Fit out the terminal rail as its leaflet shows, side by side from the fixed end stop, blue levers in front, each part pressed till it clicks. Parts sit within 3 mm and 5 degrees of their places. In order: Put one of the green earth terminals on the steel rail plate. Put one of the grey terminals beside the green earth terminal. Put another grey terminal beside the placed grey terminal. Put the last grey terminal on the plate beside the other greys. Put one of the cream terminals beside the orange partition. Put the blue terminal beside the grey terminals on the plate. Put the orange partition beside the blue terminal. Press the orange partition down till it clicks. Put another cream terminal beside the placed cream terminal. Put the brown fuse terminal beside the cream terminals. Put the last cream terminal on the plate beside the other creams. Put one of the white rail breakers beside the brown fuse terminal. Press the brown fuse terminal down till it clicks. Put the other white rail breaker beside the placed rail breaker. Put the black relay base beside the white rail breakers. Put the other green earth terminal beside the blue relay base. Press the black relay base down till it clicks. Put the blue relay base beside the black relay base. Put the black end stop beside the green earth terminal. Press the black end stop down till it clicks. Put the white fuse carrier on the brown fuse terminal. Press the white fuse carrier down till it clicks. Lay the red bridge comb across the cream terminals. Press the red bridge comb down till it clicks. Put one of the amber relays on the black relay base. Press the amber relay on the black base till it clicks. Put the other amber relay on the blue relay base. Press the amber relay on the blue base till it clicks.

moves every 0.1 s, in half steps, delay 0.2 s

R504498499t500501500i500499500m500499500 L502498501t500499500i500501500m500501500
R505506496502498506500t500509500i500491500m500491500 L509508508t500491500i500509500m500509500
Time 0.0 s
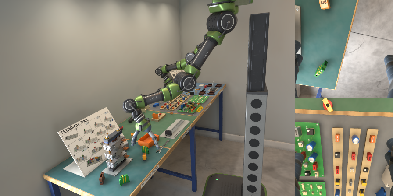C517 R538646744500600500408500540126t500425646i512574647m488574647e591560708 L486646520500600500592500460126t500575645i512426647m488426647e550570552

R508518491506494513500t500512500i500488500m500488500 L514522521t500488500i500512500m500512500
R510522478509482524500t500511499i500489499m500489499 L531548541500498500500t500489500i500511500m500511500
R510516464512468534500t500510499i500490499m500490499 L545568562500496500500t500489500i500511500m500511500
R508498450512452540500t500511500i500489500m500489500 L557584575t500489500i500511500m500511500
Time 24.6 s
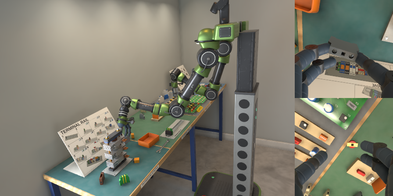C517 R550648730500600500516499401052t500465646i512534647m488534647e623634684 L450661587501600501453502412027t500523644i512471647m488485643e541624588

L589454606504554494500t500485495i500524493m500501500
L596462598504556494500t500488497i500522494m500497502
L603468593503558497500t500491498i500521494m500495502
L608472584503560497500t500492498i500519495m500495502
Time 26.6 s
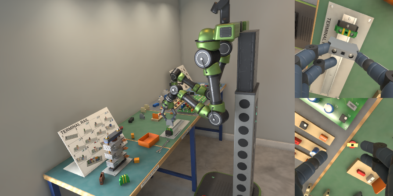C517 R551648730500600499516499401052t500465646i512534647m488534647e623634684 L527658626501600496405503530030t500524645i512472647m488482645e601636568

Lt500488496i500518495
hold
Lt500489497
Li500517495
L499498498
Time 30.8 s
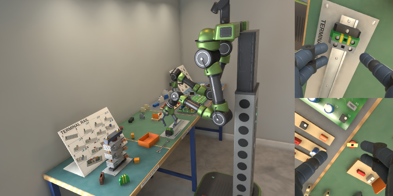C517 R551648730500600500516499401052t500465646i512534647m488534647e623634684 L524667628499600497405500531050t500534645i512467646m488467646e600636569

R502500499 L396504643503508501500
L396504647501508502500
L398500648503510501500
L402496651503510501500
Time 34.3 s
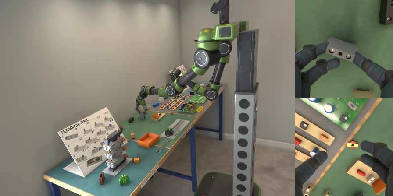C517 R551648730500600499516499401052t500465646i512534647m488534647e623634684 L472675709500600500412500547023t500520643i512468647m488490642e542603636

L502474499t500496500i500518496m500493503
L502484499t500497500i500516497m500493503
Lt500498500i500513497m500494502
Lt500498500i500511498m500495502
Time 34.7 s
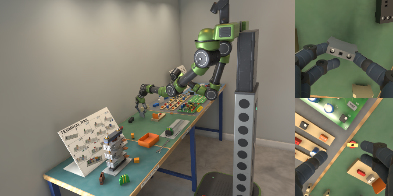C517 R551648730500600499516499401052t500465646i512534647m488534647e623634684 L471671709500600500412500547028t500523644i512470647m488485644e542604635

Lt500498500i500510498m500496501
Li500509498m500497501
L505486491t500497499i500508498
L509468481501498502500t500497499m500498500
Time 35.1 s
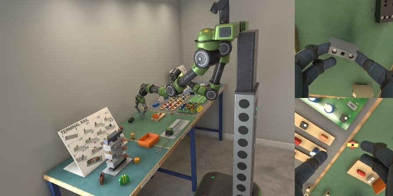C517 R551648730500600499516499401052t500465646i512534647m488534647e623634684 L471671709500600500412500547032t500525646i512471647m488480645e542604635

L519446457501496502500t500493498i500511497m500502499
L533430425499494503500t500486496i500516496m500507498
L550424394496492502500t500479492i500521494m500512496
L567428371496492500500
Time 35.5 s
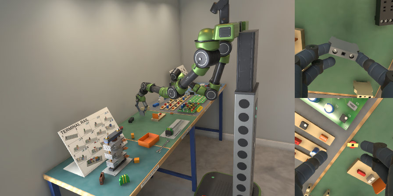C517 R551648730500600499516499401052t500465646i512534647m488534647e623634684 L473665706499600500411499546032t500525645i512472647m488480645e545608632

L578438358496490500500t500483494i500521494m500505498
L587450352497490497500t500488497i500521495m500500501
L593462351497490497500t500490498i500520495m500497502
L599472351497490497500t500492498i500519495m500497502
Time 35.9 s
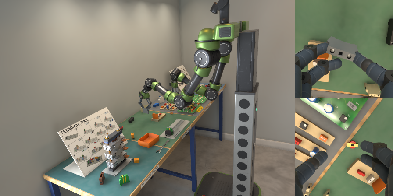C517 R551648730500600499516499401052t500465646i512534647m488534647e623634684 L484654685498600499409499541024t500521644i512469647m488490642e554622619

L603480354497490497500t500493498i500517495m500496501
L607486354497490497500t500495499i500515496m500496501
L610494357497490497500t500496499i500514497m500496501
L612504360498492496500t500494499i500516496
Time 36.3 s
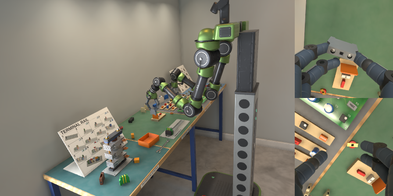C517 R551648730500600499516499401052t500465646i512534647m488534647e623634684 L500649661499600498407500536027t500523645i512470647m488487644e568632602

L609518368498492496500t500493498
L601536385498494496500t500492498
L584548407
L562552436
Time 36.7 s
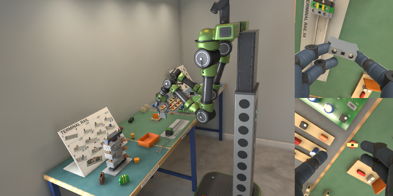C517 R551648730500600499516499401052t500465646i512534647m488534647e623634684 L521651636501600498405501531029t500524645i512471647m488484645e590637579

L538542462
L519526483499500498500
L508512494
hold
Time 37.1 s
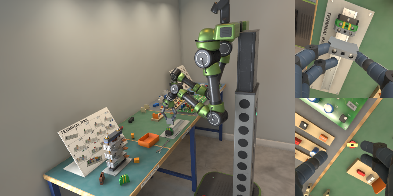C517 R551648730500600499516499401052t500465646i512534647m488534647e623634684 L529658628501600497405502531029t500524645i512471647m488484645e600636569

hold
hold
hold
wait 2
L501498502
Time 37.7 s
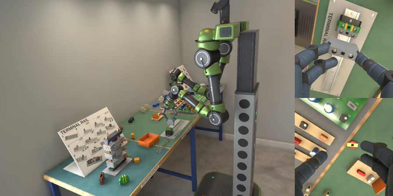C517 R551648730500600499516499401052t500465646i512534647m488534647e623634684 L529659628502600497405503530029t500524645i512471647m488484645e601636567

hold
hold
hold
L501514497501500502500
L500532496502498504500
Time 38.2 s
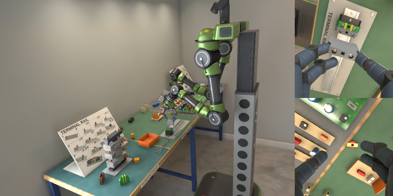C517 R551648730500600499516499401052t500465646i512534647m488534647e623634684 L529659628502600497405503530029t500524645i512471647m488484645e601636568

L499552494
L500560496
L499556494
L499546494
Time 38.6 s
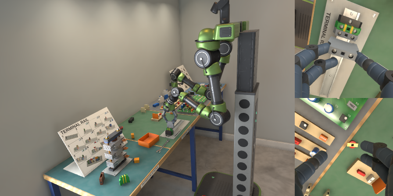C517 R551648730500600499516499401052t500465646i512534647m488534647e623634684 L529664628501600498405501530029t500524645i512471647m488484645e602635566

L499534494
L500528496
L501524497
L502524499
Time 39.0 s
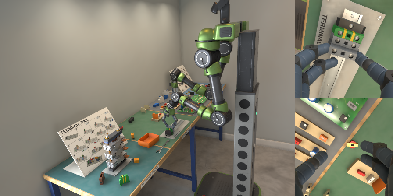C517 R551648730500600499516499401052t500465646i512534647m488534647e623634684 L528673627501600498405501530029t500524645i512471647m488484645e605634563

L502524499
L501530497i500514497
L501528497t500488496i500515497m500502499
Lt500486495i500518497m500504499
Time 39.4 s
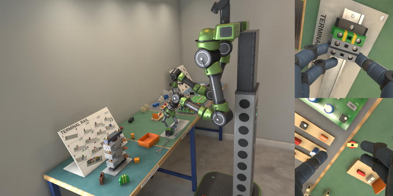C517 R551648730500600499516499401052t500465646i512534647m488534647e623634684 L528675627500600498404501530029t500523645i512470646m488484645e605634563

Lt500490497i500516498m500501500
L502526495t500494499i500514499m500498501
Lt500497500i500512500m500494502
hold
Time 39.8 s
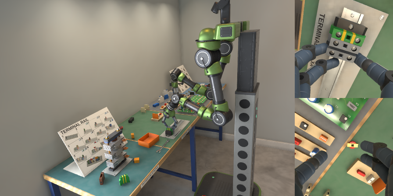C517 R551648730500600499516499401052t500465646i512534647m488534647e623634684 L528675627500600498405501530028t500521643i512467646m488485644e605634564

L507514495t500499500i500506500m500499500
L505504496t500499500i500499500m500504499
L506496498t500501500i500498500m500502499
L509492496t500501500i500496500m500499499
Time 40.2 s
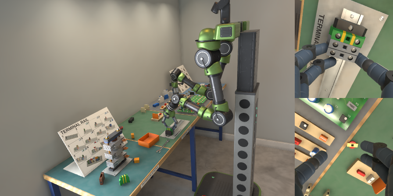C517 R551648730500600499516499401052t500465646i512534647m488534647e623634684 L528675627500600498404501530031t500523644i512469646m488482645e605634563

L512482497t500503500i500495501m500497500
L509466496t500506500i500495500m500490501
L506452493502490499500t500502501i500509500m500499502
L503442481504472498500t500502501i500512500
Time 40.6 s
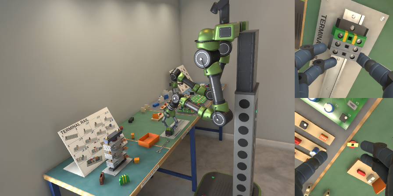C517 R550648730500600499516499401052t500465646i512534647m488534647e623634684 L529674627501600498405501530038t500528644i512464647m488481645e606634563

L498448470506448498500t500502501i500512500m500503501
L492464462508428499500t500500501i500504500m500499500
L484482459511414500500t500489498i500505498m500507498
L477494457512408503500t500497500i500503500m500501500
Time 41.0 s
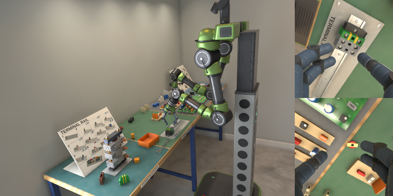C517 R551648730500600499516499401052t500465646i512534647m488534647e623634684 L529665623502600501400502506036t500531645i512475647m488480646e605635564

L470500456513408510500t500495500i500504500
L467504453513408514500t500497501i500503501
L462504451512410519500
L459504450510412524500t500496499i500503499m500503499
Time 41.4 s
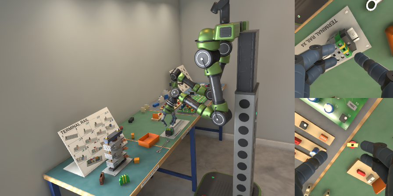C517 R551648730500600499516499401052t500465646i512534647m488534647e623634684 L524664616495600509411500455026t500524645i512479646m488482646e605635566

L457504446509416527500t500484494i500513496m500513496
L456502443507418532500t500499500i500501500m500499500
L453500437506420534500
L454498433505422537500m500493502
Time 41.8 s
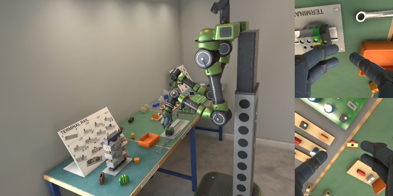C517 R551648730500600499516499401052t500465646i512534647m488534647e623634684 L518665608479597509439494421010t500514643i512486645m488488644e606635566

L457494429504424540500i500497501
L460492426501428543500
L462488423498430546500
L466484421497432549500
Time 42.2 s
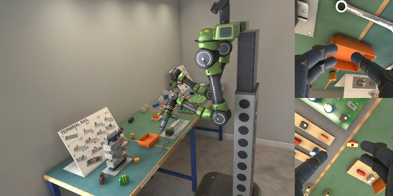C517 R551648730500600499516499401052t500465646i512534647m488534647e623634684 L509664597458590497482488402021t500520645i512482646m488481646e606635568

L471482417494434553500
L475480417492436553500
L479482420490440552500
L483484425488446549500
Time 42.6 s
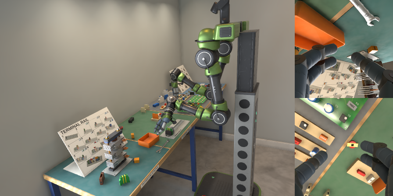C517 R551648730500600499516499401052t500465646i512534647m488534647e623634684 L502661581438573471530488405022t500520645i512481647m488481646e606635570

L487492438490456541500
L489504455491468530500
L491508473494480518500
L496508486497490508500
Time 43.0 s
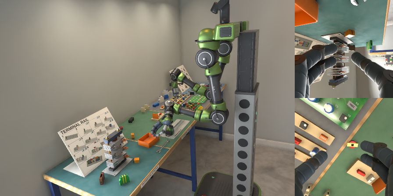C517 R551648730500600499516499401052t500465646i512534647m488534647e623634684 L500659569433554449557493418022t500520645i512481647m488481646e604636572

hold
L501500497
hold
hold
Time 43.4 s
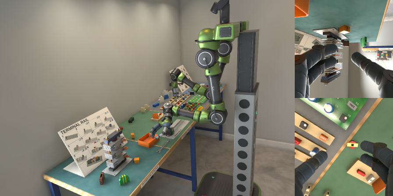C517 R551648730500600499516499401052t500465646i512534647m488534647e623634684 L499660567433550445560494421022t500520645i512481647m488481646e603636573

B500502497
B501509487
B503519472
B505529457
B507538444
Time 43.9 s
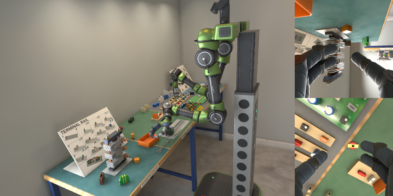C517 R552648731500600499514499401052t500465646i512534647m488534647e623634683 L497660569432550447558494419022t500520645i512481647m488481646e601636572

B509544435
B510548428
B510550424
B510550424
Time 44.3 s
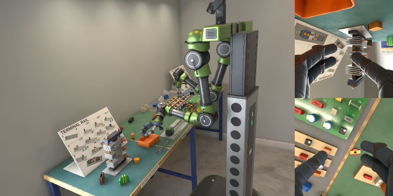C517 R561648730500600499497499400052t500465646i512534647m488534647e623634673 L479660580424551459544494411022t500520645i512481647m488481646e585636567

B510548427
B509544434
B507538443
B506530455
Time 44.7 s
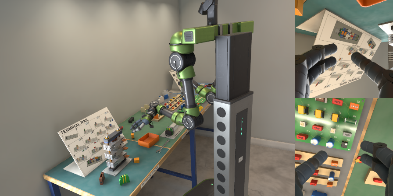C517 R572648728500600499476499403052t500465646i512534647m488534647e621634659 L460660599417551476524494403022t500520645i512481647m488481646e560636564

B504520469
B502510485
hold
hold
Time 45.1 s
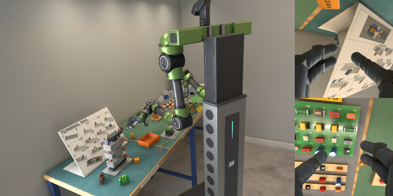C517 R577648726500600499464500407052t500465646i512534647m488534647e617634650 L451661612415551486512494401022t500520645i512481647m488481646e544636564

hold
hold
hold
hold
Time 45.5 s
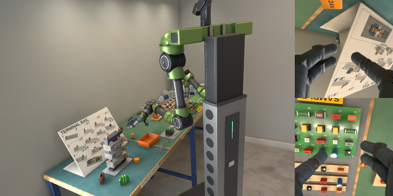C517 R578648727500600499465499406052t500465646i512534647m488534647e617634650 L452660612415550486512494401022t500520645i512481647m488481646e544636564

hold
hold
L492500514
L478506533497498500500
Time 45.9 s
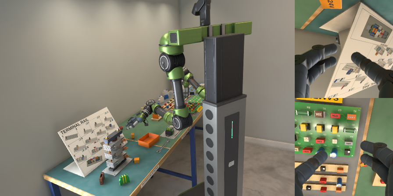C517 R578648726500600499465499406052t500465646i512534647m488534647e617634650 L451660612415551486512494401022t500520645i512481647m488481646e544636564

L452510564494496501500
L431516586493494500500
L405518597491492496500
L386518592490488493500
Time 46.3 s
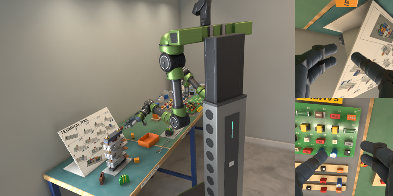C517 R578648726500600499465499406052t500465646i512534647m488534647e617634650 L447661618415550484514492401022t500520645i512481647m488481646e540637570

L369512575492488491500
L364502556496490492500
L370486528502492494500
L386474505508494499500
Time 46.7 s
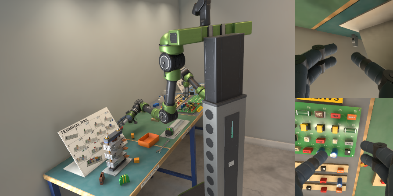C517 R578648727500600499465499406052t500465646i512534647m488534647e617634650 L427665633418552476520486403022t500520645i512481647m488481646e524636592

L414472488512496501500
L440476483510498503500
L468484486
hold
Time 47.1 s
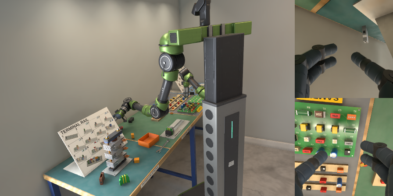C517 R578648726500600499465499406052t500465646i512534647m488534647e617634650 L407661633420554475524490403022t500520645i512481647m488481646e510630603

L497496498
hold
hold
hold
L491502486501494496500t500501500i500498500m500498500
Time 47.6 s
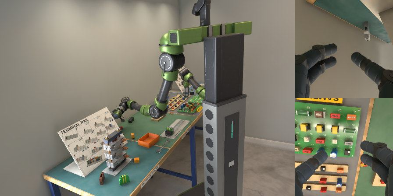C517 R578648726500600499465499406052t500465646i512534647m488534647e617634650 L405660633419554476524492403022t500520645i512481647m488481646e509630603

L479506472503490492500
L465510459504486488500
L460514453504484488500
L457514453505484486500
L459514452505482486500
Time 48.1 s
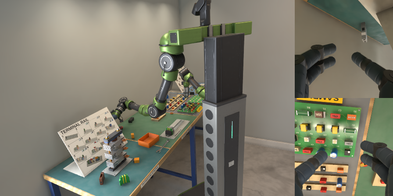C517 R578648726500600499465499406052t500465646i512534647m488534647e617634650 L402662628423558472529492404024t500521645i512480647m488480646e504628604

L459514455505482486500
L462514457505484486500
L464514461503488490500
L467512463
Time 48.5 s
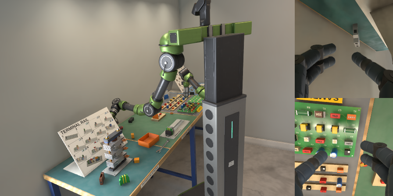C517 R578648726500600499465499406052t500465646i512534647m488534647e617634650 L395665621431564466538492408025t500521645i512479647m488479646e496624605

L469512467501496496500
L472514467
L471514468
L474512471
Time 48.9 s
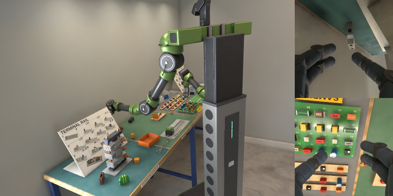C517 R578648726500600499465499406052t500465646i512534647m488534647e617634650 L389667615436568464541491409025t500521645i512479647m488479646e490621605

L483508480
hold
hold
hold
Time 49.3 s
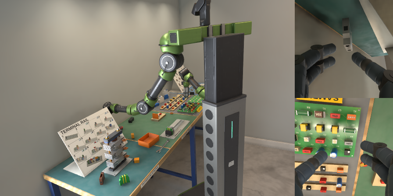C517 R578648726500600499465499406052t500465646i512534647m488534647e617634650 L384670610436568464541491409025t500521645i512479647m488479646e487620604

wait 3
L504496498
hold
hold
L503496500
hold
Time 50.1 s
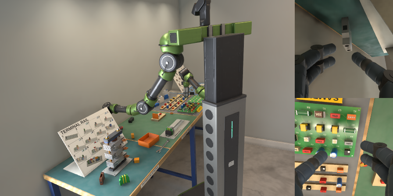C517 R578648726500600499465499406052t500465646i512534647m488534647e617634650 L384670610436568464541491409025t500521645i512479647m488479646e488620604

hold
L499502494
L496506489500500503500
L495514486
L496520489
L498524493
